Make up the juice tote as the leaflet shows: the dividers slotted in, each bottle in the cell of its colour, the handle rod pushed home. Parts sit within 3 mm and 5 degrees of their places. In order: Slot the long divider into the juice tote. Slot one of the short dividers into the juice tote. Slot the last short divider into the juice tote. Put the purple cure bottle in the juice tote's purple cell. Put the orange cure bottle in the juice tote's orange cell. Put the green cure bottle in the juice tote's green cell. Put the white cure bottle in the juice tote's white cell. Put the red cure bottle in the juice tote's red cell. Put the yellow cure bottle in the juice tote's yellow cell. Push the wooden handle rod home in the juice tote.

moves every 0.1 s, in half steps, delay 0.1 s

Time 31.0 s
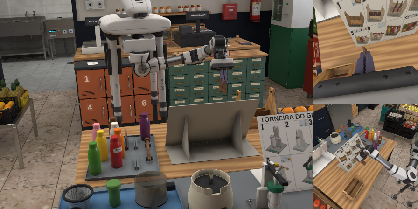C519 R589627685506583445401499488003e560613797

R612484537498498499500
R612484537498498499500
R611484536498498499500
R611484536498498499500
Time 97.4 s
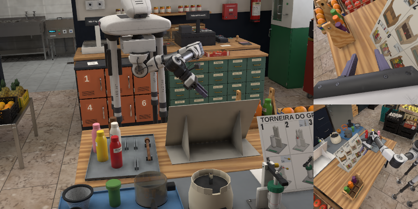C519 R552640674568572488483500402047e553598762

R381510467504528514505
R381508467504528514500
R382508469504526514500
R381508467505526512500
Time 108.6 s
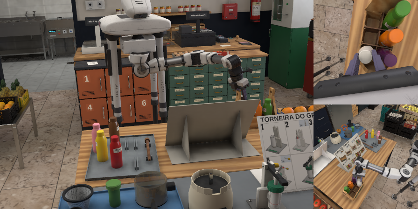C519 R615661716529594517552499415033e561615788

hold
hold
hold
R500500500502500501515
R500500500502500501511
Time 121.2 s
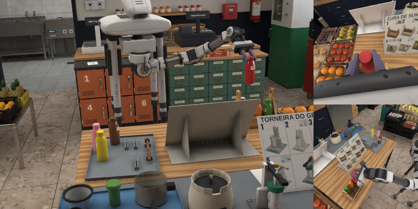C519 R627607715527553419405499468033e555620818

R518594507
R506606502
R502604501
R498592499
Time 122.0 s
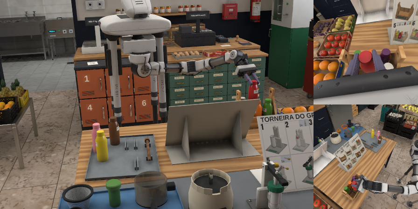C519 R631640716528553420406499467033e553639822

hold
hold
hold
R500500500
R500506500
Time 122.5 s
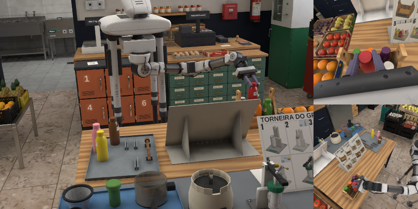C519 R631642716528553420406499467033e553640823

R501516498
R501526498
R498538499
R498548499
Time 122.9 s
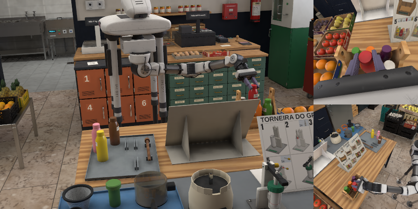C519 R631647715528553420406499467033e553643823

R500554500
R502556501
R500548503
R499536502
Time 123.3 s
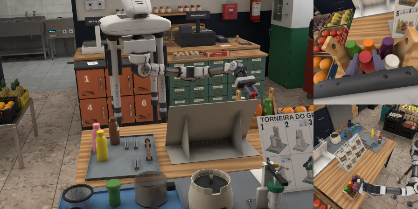C519 R631658715528553420406499467033e551649823

R499522502
R500512500
R500504500
R500500500
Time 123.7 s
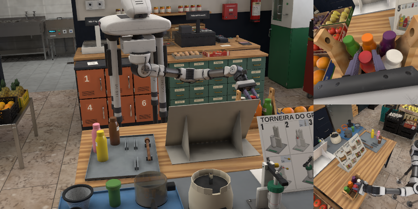C519 R631662716528553420406499467033e551651823

hold
hold
R500500500501500498514
R500500500501500498511
hold
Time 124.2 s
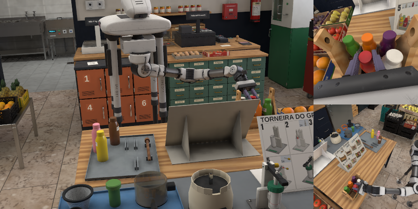C519 R631662715528553420406500467033e551651823

hold
hold
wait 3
R498494506
R494488516
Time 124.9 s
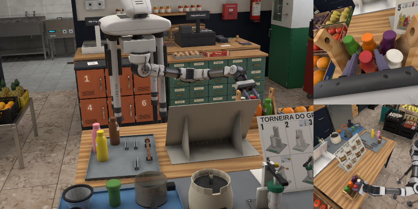C519 R631662716528553420406500467044e550651823

R491480529
R483474538
R472470542
R463468537500502500500
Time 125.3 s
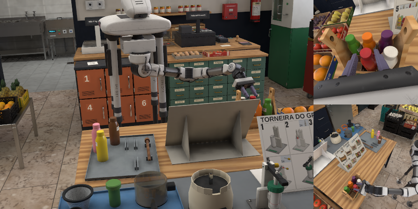C519 R628657722528553420406500467044e548649829

R472478521e486508520
R489492507e494528495
Re498538480
R480494502
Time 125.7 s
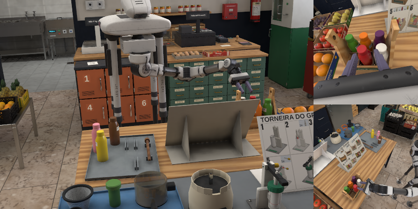C519 R624654726528553420405500468044e546654830

R448480506500502500504e483516517
R422480497500504500500e478520523
R407486479500506500500e481532510
R399494462500506500500e486536498
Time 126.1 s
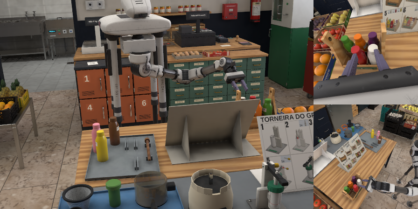C519 R612651725526553419405500469048e542658834

R395496453500506500500
R392498448500508500500
R393500446500508500500
R392502445499508502500
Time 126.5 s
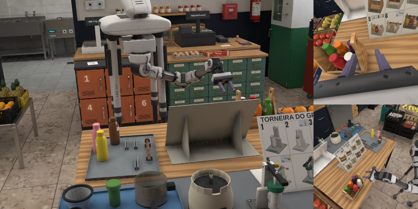C519 R591650715523553418404501473048e540662833

R392500445499506502500
R391500447502506501500
R392500448502508501504
R392500448500508500500
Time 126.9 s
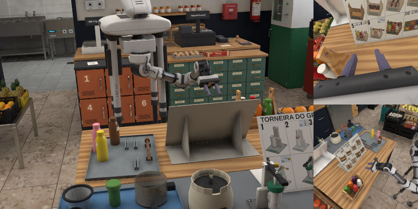C519 R569650704519554418403500477048e543663829

R392500448499506502500
R391498447499506502500
R393500446500508500500
R393500446500508500500
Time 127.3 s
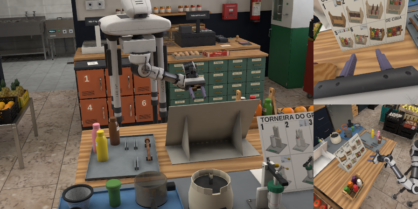C519 R547650693515554417402500482052e548663818

R392500448500506500500
R392498448500506500500
R392498448500506500500e527484400
R392500448500508500500e523482396
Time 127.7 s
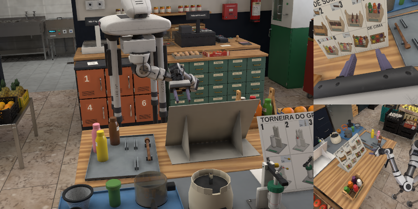C519 R525650682511554417401500486052e554661799

R391500447500508500504e514484384
R391500447499506502500e505484376
R392498448499506502500
R392500448500506500500
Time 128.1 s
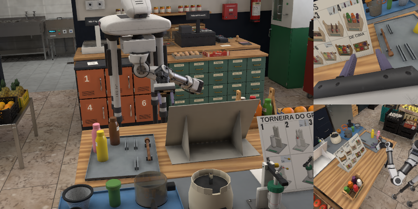C519 R503650671508554416400500491052e555657774

R392500448500506500505
R392500448500508500500
R392500448500508500500
R393498446498506499500
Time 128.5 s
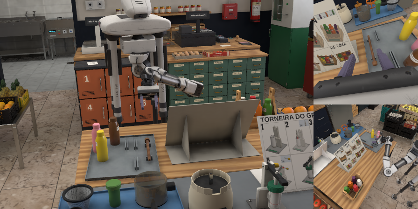C519 R481650660504554416400500496058e549654748

R392498448497506500500e441476393
R392500448499506502500
R392500448500508500500
R396502446500508500500
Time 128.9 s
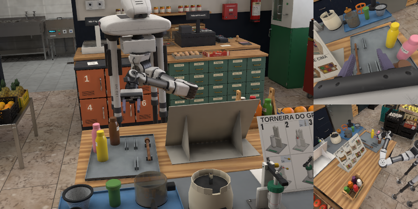C519 R458650648500554416400500500058e535649727

R400504444500506500500
R413508445500504500500
R427510446499504502500
R446512452499504502500
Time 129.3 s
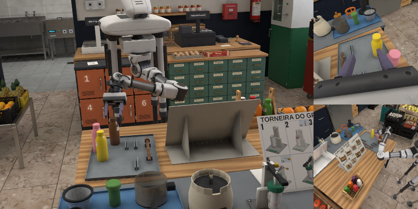C519 R439651637497554416400500503058e520647713

R461514459
R477512468500502500500
R488512477
R498508487
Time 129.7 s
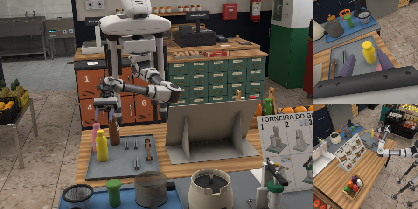C519 R432654629496554416400500505058e515647710

hold
R501500498
hold
hold
R500502497
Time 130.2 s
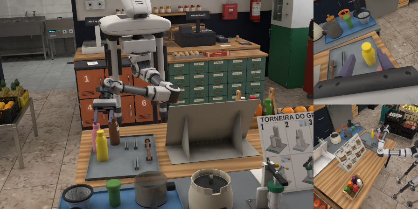C519 R431654628495554416400500505058e515647710

R499504492500500500503
R499510483
R498516475500500500495
R496524465
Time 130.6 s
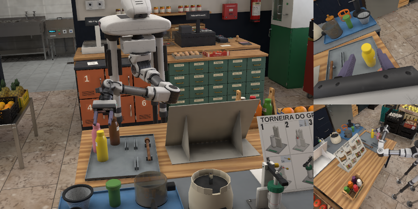C519 R431656624495554416400500505061e514648710

R494528458500500500487
R494526458
R497522463499500502497e487500494
R498516475
